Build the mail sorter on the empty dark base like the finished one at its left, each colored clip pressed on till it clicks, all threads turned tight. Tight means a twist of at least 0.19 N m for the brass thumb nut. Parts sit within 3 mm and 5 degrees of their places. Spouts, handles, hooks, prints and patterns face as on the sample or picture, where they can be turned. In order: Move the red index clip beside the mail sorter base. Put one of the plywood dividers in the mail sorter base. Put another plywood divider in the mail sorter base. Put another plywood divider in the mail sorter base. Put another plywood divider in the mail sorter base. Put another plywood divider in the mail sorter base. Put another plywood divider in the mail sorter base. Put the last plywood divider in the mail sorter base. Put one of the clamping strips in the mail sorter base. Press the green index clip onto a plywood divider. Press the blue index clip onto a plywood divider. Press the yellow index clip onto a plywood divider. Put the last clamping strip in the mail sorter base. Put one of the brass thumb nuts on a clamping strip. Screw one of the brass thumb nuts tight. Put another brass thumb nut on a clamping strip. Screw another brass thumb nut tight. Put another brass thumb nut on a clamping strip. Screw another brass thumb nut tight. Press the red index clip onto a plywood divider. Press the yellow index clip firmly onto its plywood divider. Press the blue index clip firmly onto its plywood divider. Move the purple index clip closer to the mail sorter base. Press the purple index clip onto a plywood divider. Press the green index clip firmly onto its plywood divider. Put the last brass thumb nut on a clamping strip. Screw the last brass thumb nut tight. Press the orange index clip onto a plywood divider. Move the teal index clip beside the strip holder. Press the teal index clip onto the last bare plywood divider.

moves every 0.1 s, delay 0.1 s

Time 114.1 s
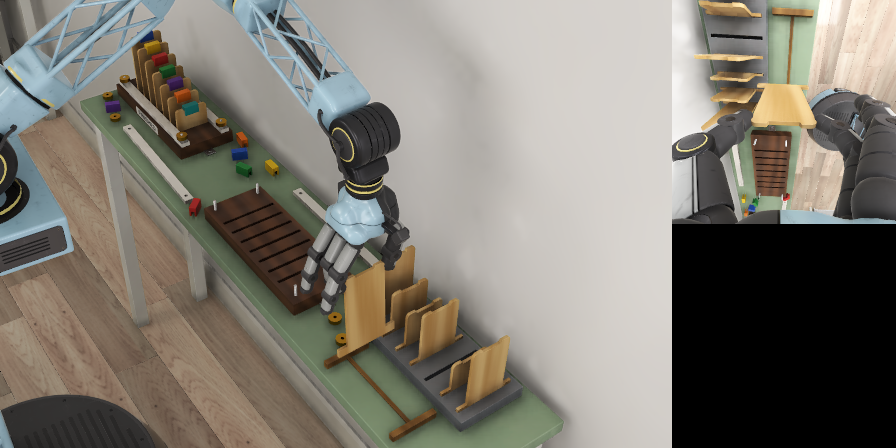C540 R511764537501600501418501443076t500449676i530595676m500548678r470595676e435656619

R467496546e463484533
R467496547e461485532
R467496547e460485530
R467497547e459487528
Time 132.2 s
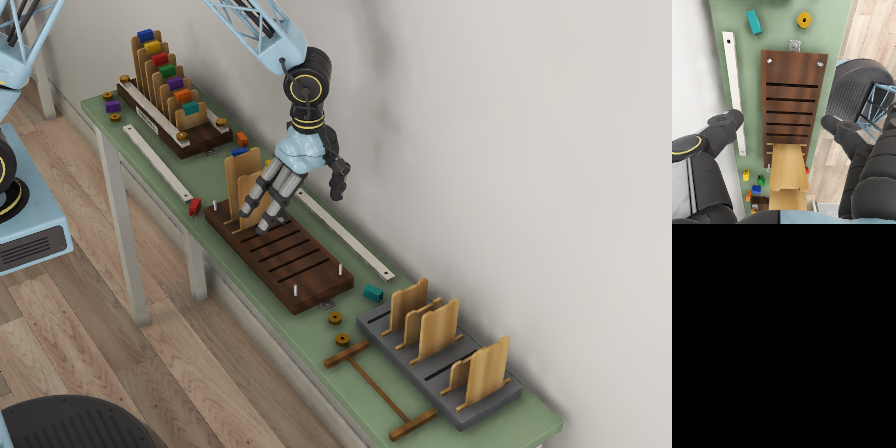C540 R494776591499600499419498442100t500436676i530624657m500560678r470625657e414626595

R537500459t500501500i500501499m500499500r500500501
R537499460t500503500i500501499m500499500
R537499460m500505500
R538499459
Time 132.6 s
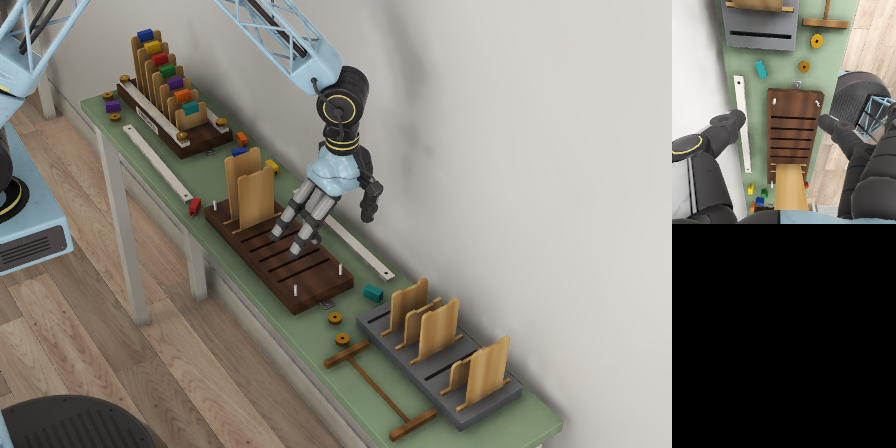C540 R509776574499600499419498442095t500438676i530624657m500556678r470624658e425632588

R538500459501500499500r500501499
R537500460
R537500459r500502498
R537499459
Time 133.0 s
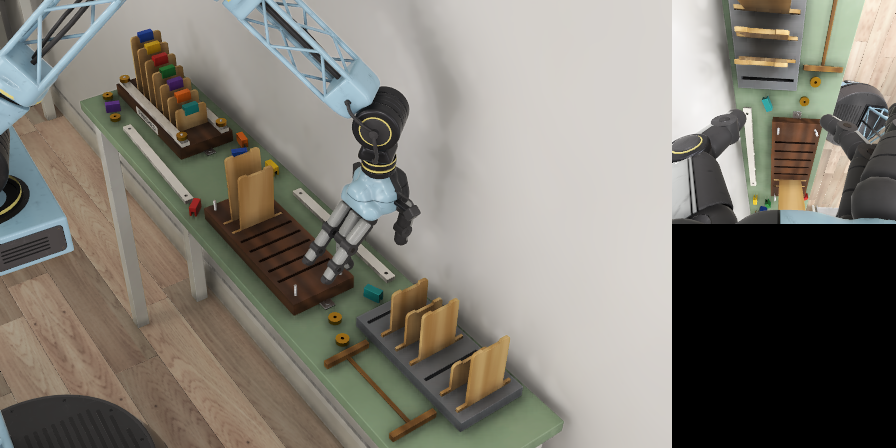C540 R525776557499600500419499442097t500438676i530624657m500559678r470623659e436640580

R537499459e523522475
R537499459
R537500459
R538500460
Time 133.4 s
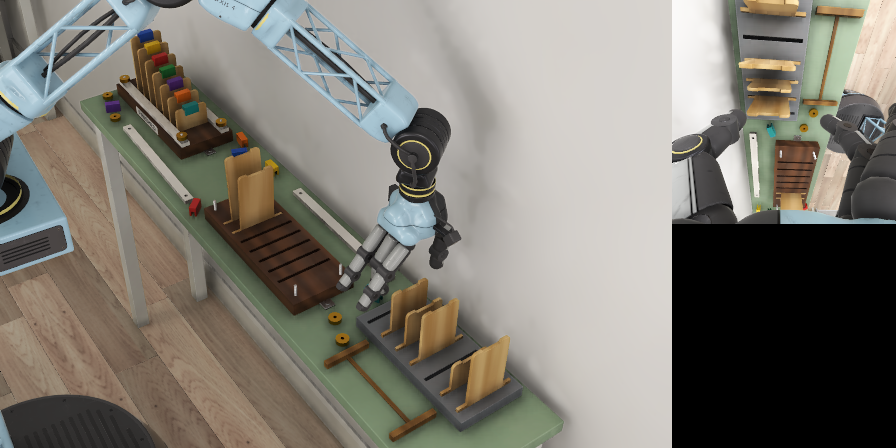C540 R540775540499600499419499442097t500439676i530624657m500559678r470623659e446651570

R538500460
R537499459500500498500
R537500459
R536500460
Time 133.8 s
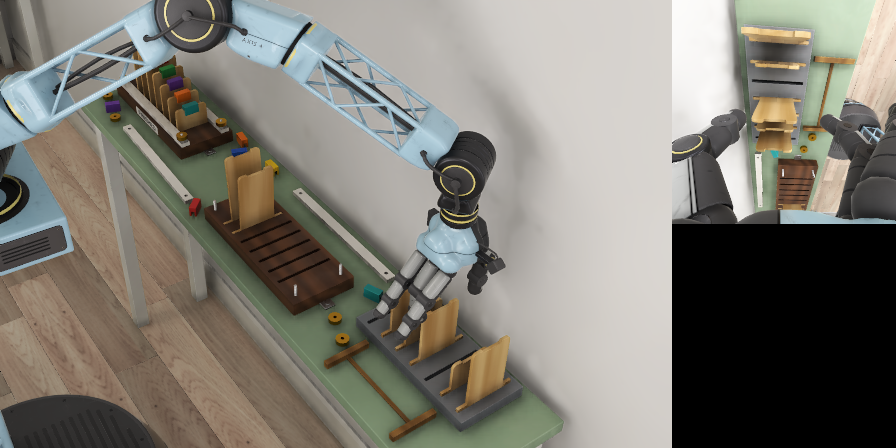C540 R553775525499600499419499442097t500439676i530624657m500559678r470623659e453662562

R532501465
R526501473
R516503484
R507506493
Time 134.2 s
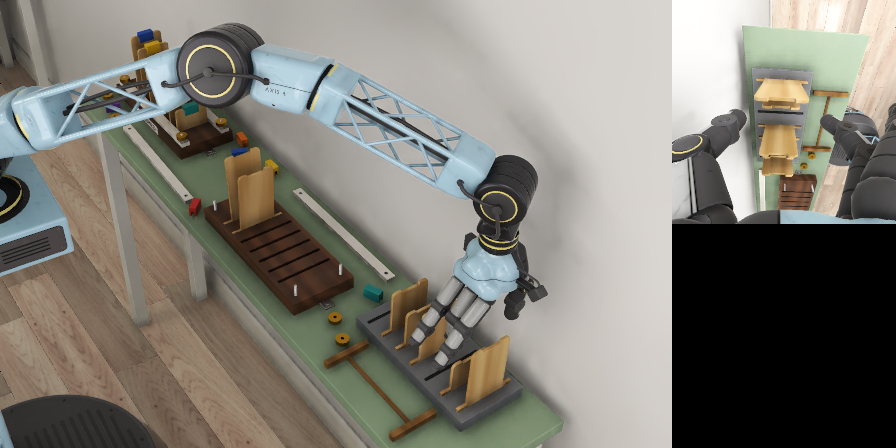C540 R566775511500600499418499442097t500439676i530624657m500559678r470623659e461678551

R502505498
R500502500
R500500500
hold
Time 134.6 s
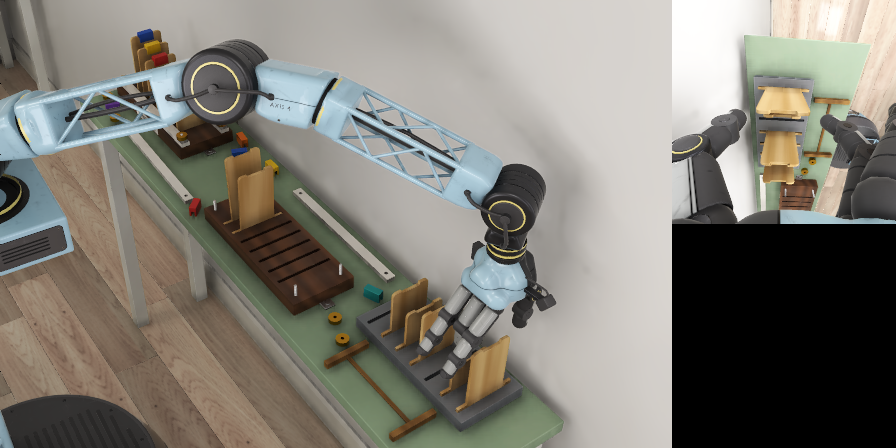C540 R568777509500600499418500442097t500439676i530624657m500559678r470623659e462682549

R500501500
R500508500
R500516500t500502500m500498500r500502498
R500520500501501500500t500505500m500494500
